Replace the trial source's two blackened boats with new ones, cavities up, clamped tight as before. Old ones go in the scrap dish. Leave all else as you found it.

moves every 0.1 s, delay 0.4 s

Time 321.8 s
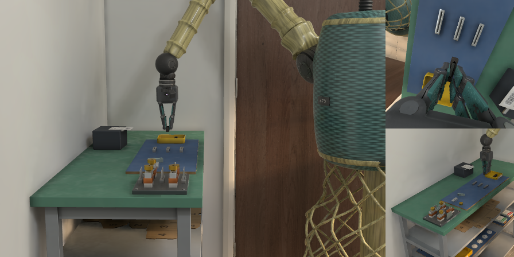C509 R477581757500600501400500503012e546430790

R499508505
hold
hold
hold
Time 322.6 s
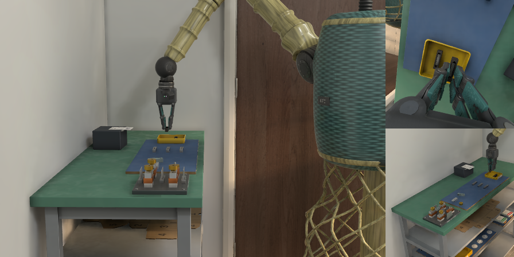C509 R476585774500600501400500503012e548434799

R498521499e485510496
R499521499e486510497
R501516500e489508498
R501510500e492505498
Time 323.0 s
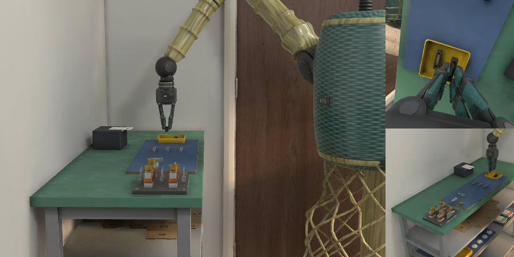C509 R475586774500600499400500503012e546436799

R501506499501500501510e496503499
R500502499501500500508e499502500
R501500499500500500500e500501500
Re500499500
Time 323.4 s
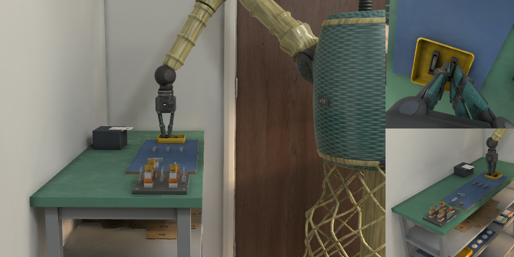C509 R475594775500600500400500503012e541439798

R501492499
R500479498
R499473486500493500514
R498477466500482500500e505494497
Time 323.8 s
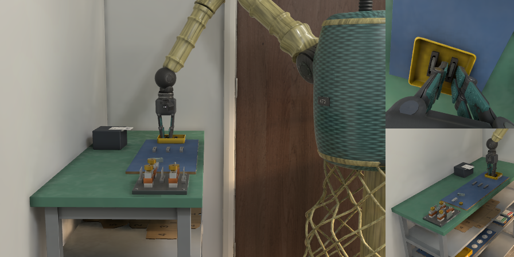C509 R475595774500600500400500503020e541440798

R496487450500473500500e494501493
R495495442500468500500e485505488
R496499439500467500500e479508485
R496500438500466500500e477510484
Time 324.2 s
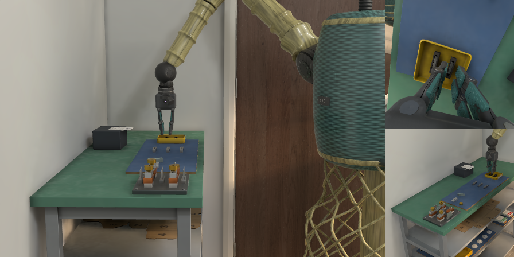C509 R475587770500600500400500496026e544436797

R496500439499466500500e476512483
R496500439499467499500e476512481
R496500438499467500500e476513478
R495500438499466500500e476513476
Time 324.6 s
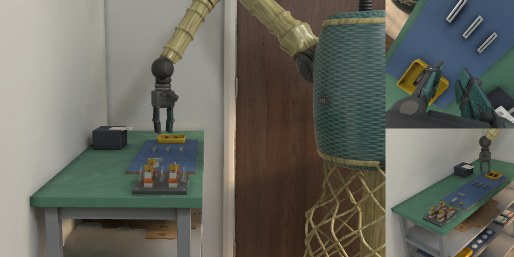C509 R472585745500600501413500451034e536438791

R495499438499466500500e475514474
R495499438499467500500e476514472
R496500439499467500500e476515470
R495501439499467500500e477516469
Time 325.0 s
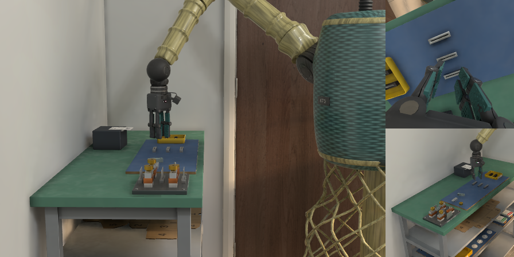C509 R470585719500600501447501415034e526443780

R496503445499470500500e479516470
R497506454499475500500e482516473
R498509469499483500500
R499513484499491500500
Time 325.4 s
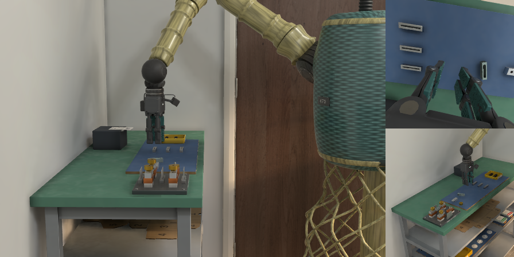C509 R468585693500600501494501400034e515449767

R499512495
hold
hold
hold
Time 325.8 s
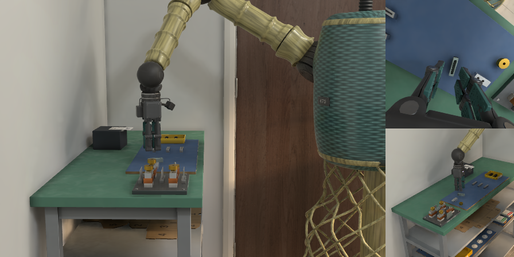C509 R467588676500600501526501403034e509454757

hold
R500507501500500500492
R500513501
R500514501
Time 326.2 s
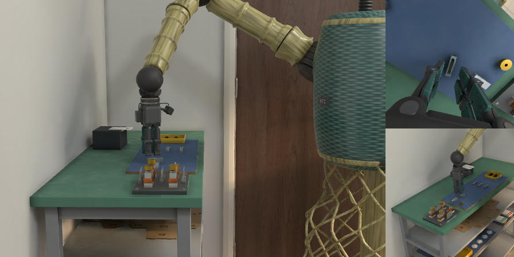C509 R466590675500600500527500404034e508455757

R500510500500500500482
R501505500
hold
hold
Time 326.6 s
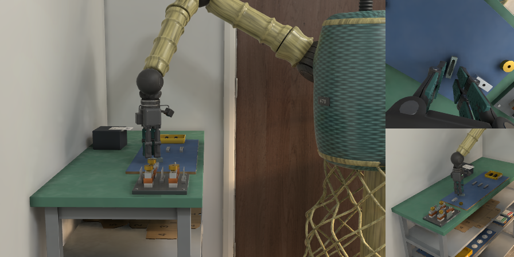C509 R466594676500600500527500404026e507457755

R501499500e500501504
R501488500e504496507
R501475498500502501500e509487507
R504461489499509502500e515476500
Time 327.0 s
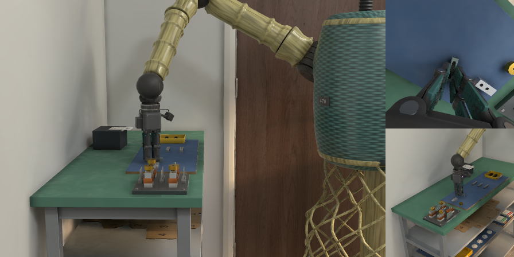C509 R466596676500600500527500404012e507457755

R507456479499517503500e519467487
R511464467500528506500e521461462
R514476458501537508500e523459438
R515488455502539508500e525464423
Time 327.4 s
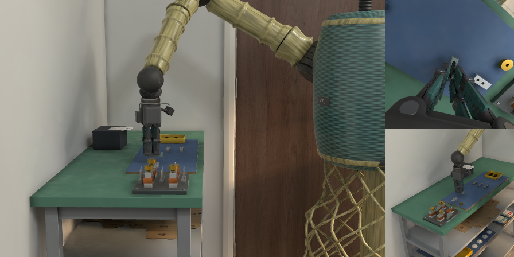C509 R467587674499600499522500402012e510452757

R515495457502537507500e526473419
R515499460503536507500e527481419
R514499460504536507500e528488421
R514499459505537506500e528496424
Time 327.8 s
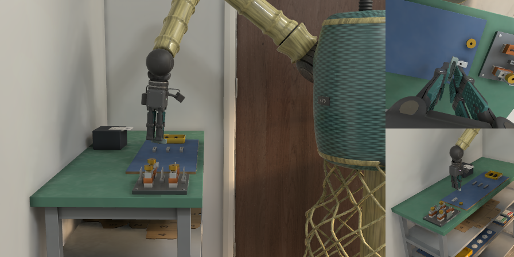C509 R472575658489599503473500404012e520435733

R516500457506539505500e527504425
R517500453507542505500e526512425
R518501452508543504500e522520431
R518502453508541503500e517526440
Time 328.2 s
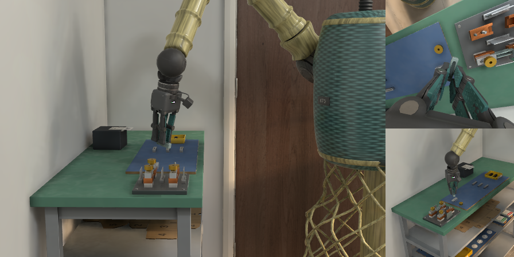C509 R478575641485597517427501431012e531430699

R513507465506531502500e508525457
R507513481503517501500
R502516495501507500500
R501513500
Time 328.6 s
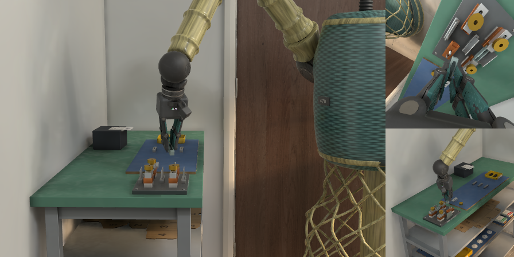C509 R485575620496594534401500487012e540438669

R500507500
hold
hold
hold
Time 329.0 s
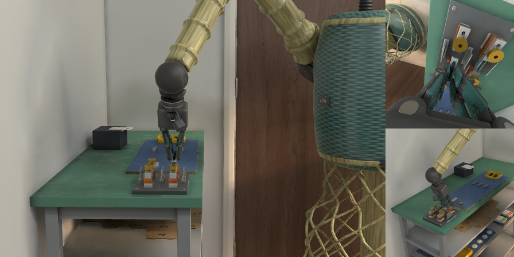C509 R487581615501593538400500503012e540444662

hold
R500500500
R500502500
R500505500
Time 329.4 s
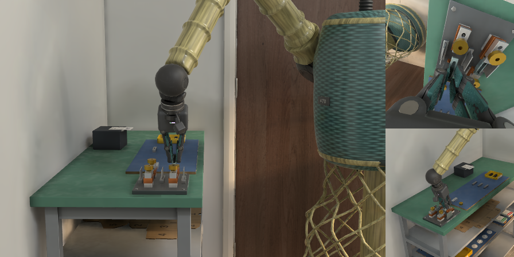C509 R487582615501593538400500503012e540445661

R500506500
R500506500
R501505500
R501505500
R500505499
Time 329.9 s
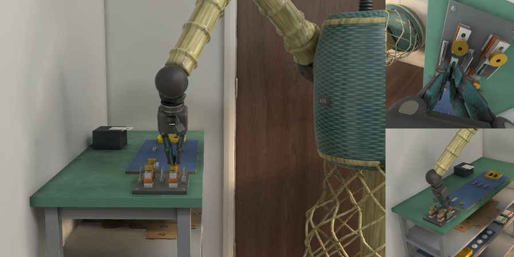C509 R487583615501593538400500503012e540446661

R500506499
R500505499
R500504499
R500501498e497502501
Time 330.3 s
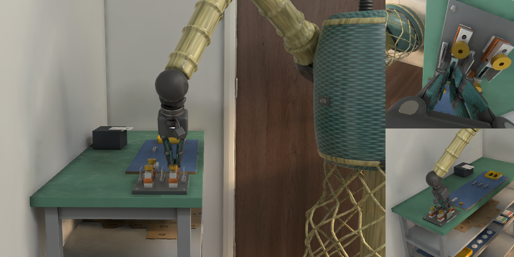C509 R487586615501593538400500503012e539447660

R500500498
R500499498498500500500
R501499499496500500500
R501499501494500500500
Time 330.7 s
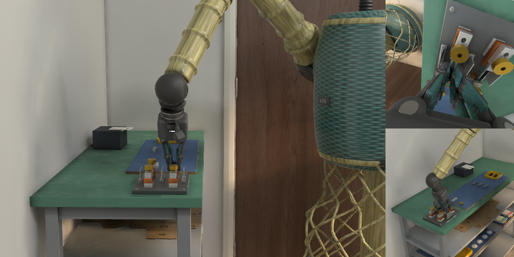C509 R487588614501593538400500503012e538448659

R500501501492500500500
R500502500491500500500
R500503500491500500500
R500503501492500500500
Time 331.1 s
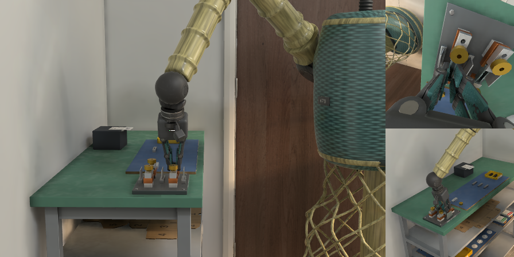C509 R487587614501595533400500503012e537447662

R500502500494500500500
R500501499497500500500
hold
hold
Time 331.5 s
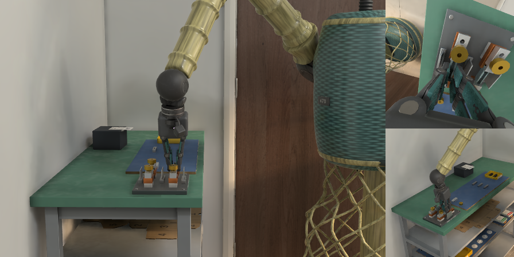C509 R487588614500598520400500503012e535444669

hold
hold
hold
R501501500498500500500
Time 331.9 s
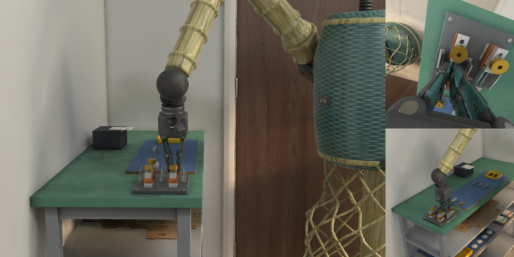C509 R487588614500598518400500503012e534443670

R501501500497501500500
R501502500496501500500
R500502500497500500500
R500501501497500500500
R500501501498500500500
R499501501498500500500
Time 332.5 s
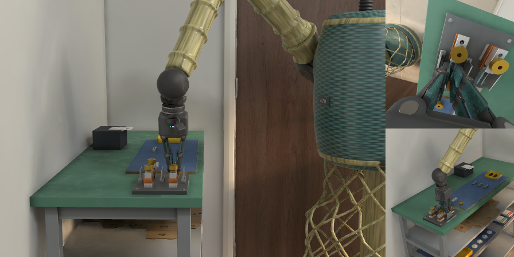C509 R487589614500599514400500504012e533442672

R499501500498500500500
R500502501497500500500e494500510
R500502501495500500500
R500503502494500500500
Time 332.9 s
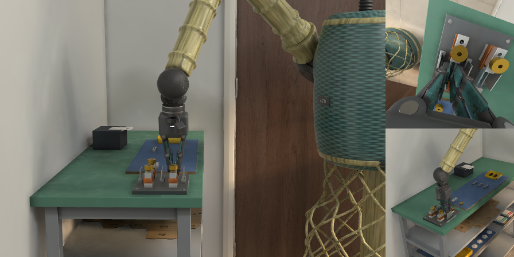C509 R487589614500599510400500503012e532442675

R500503502495500500500
hold
hold
R501501500500500500500
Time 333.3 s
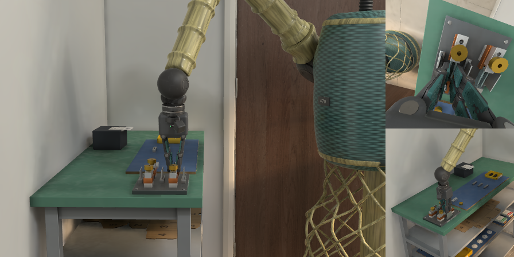C509 R487590615500600504400500503012e529441680

hold
hold
R500501500501500500510
R500501500501500500508
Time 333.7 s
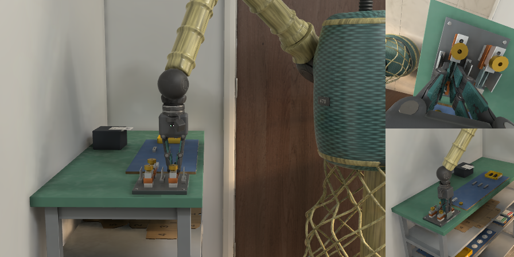C509 R487590615500600500400500503012e529441681

hold
hold
R500496500
R500487501
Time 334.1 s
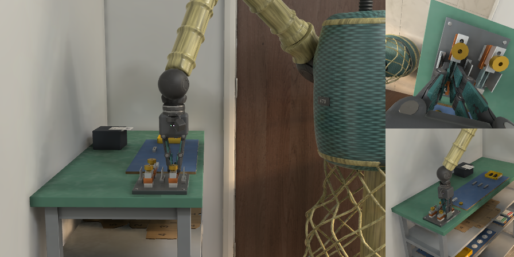C509 R487590615500600500400500503017e529441681

R499477504500500500512
R494473517e503483524
R488476531e498484533
R482487543e494488537
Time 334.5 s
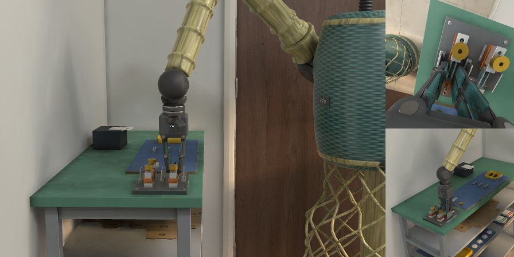C509 R487589615500600500400500503020e530440682

R481497549e491493536
R481500551e490495537
R481501550e491497535
R482507548e490501531
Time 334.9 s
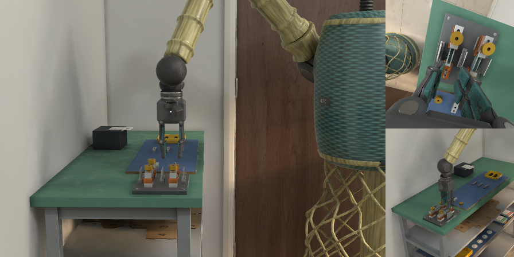C509 R484579624500600500400500503032e530433694

R483514542e488506524
R488521528
R495525514
R499521505
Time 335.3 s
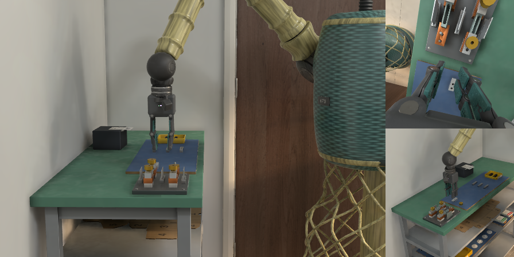C509 R476580646500600500400500503032e526432710

R500513501
R500507500
hold
hold
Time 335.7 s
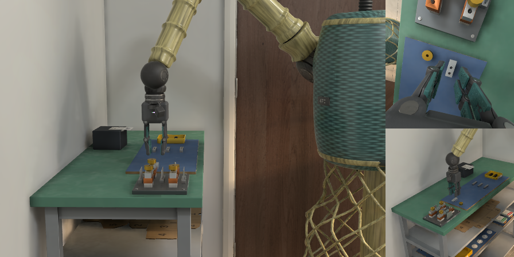C509 R471589657500600500400500503032e521437712

hold
R501499500
hold
hold
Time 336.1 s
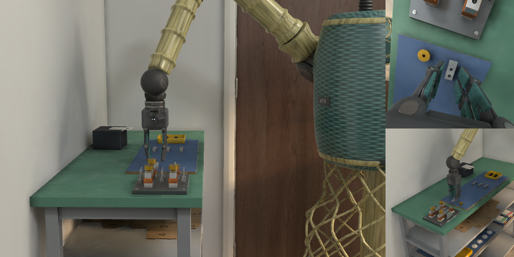C509 R471591657500600500400500503032e520438711

R501499500
hold
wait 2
R499507500
R498513500500499500500
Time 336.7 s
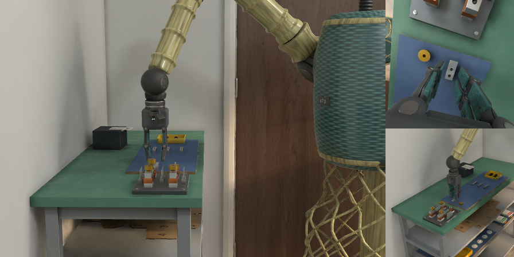C509 R472591657500600500400500503032e520438711

R498514500e492510500
R499510500500500500480e494507500
R500505501
R501501500
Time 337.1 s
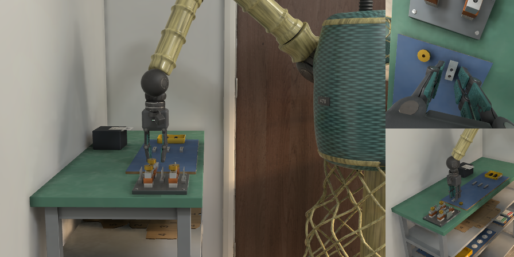C509 R471594657500600500400500503032e519439710

hold
R500498499
R500487499
R502473496
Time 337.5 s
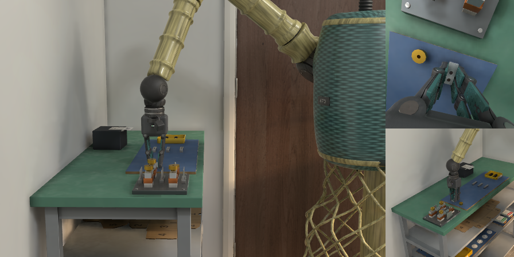C509 R471597657500600500400500503018e518441709

R508461486e517478507
R514458475
R520470461
R524485451e515494470
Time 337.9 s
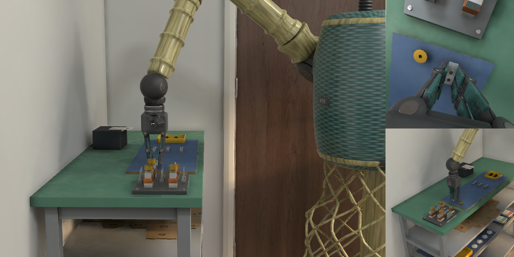C509 R471591657500600500400500503018e520438711

R526496448e512500466
R524499451e511502467
R520503463e508504473
R514506475
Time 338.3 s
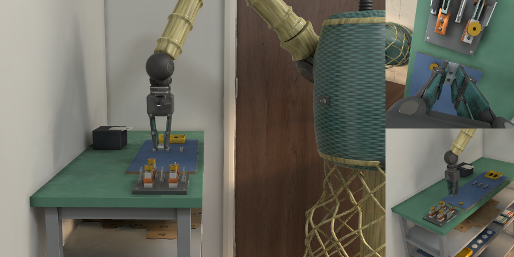C509 R479579641500600501400500503018e528431704

R506509487
R501509496
R500506500
hold
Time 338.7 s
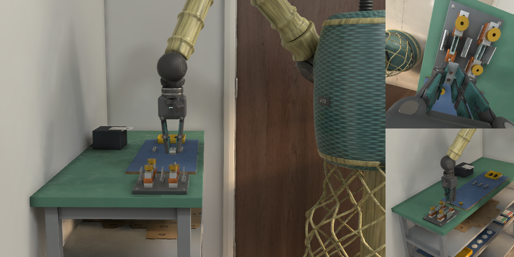C509 R487580625500600501400500503018e532433691

hold
hold
R500501501500501500500
R501503501
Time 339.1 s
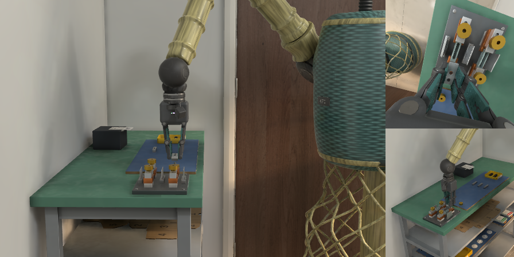C509 R488582624500600500400500503018e531434690

R501504500
R500505500
R500505500
R500505500
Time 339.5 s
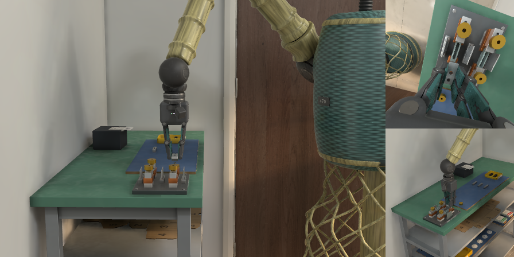C509 R488583624500600500400500504018e531434689

R501505500
R501505500
R500505500
R500505500
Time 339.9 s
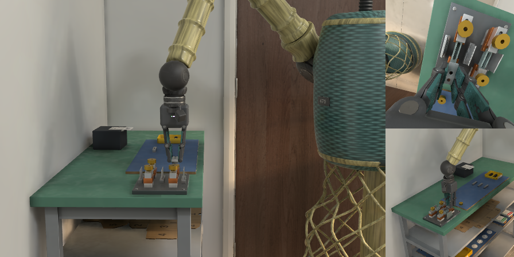C509 R488585624500600500400500504018e530436688

R500505500
R501504500
R500503500
R500502500
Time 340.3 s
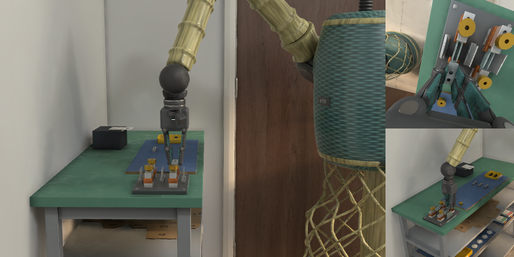C509 R488588624500600500400500504018e530437687

hold
hold
R500500500500500500510
R500500500500500500508
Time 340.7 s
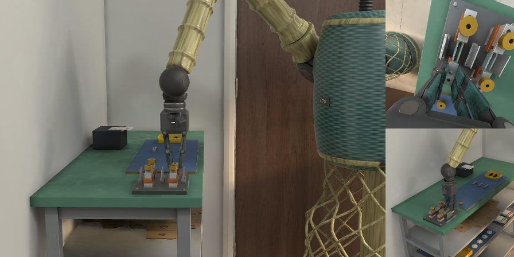C509 R488589624500600500400500504018e529438686

hold
hold
R501497500e499499502
R501487500e503493506
R500477501500496500510e505488512
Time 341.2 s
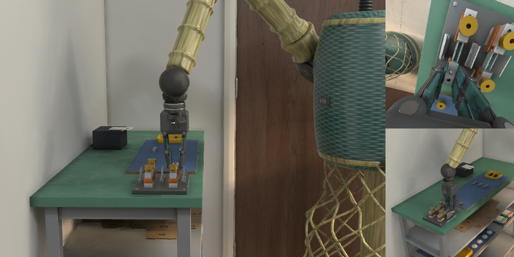C509 R488589624500600500400500504026e529438686

R500475505500481500500e498490525
R500479510500465500500e488495537
R499488515500456500500e482502541
R499496516500453500500e478508540
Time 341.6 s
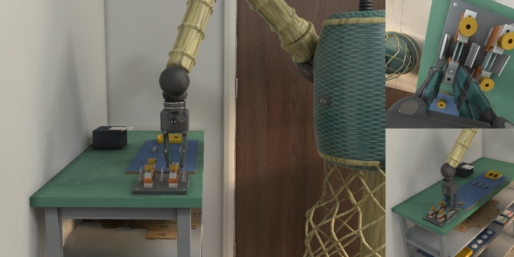C509 R488586624500600500400500503026e530435689

R500500514500452499500e477513538
R500500514500452499500e478515538
R500501515500452500500e479516538
R499500515500452500500e480517537
